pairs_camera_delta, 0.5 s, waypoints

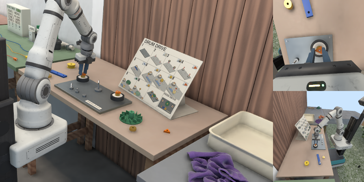R -310 -109 1804, -24 83 51, 70 -22 68, 23. Camera 706, 11 -91 -39

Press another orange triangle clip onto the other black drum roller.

position x=-2 y=+16 z=+7 rotation rx=-0.1 ry=+0.0 rz=+0.0 grip=-23
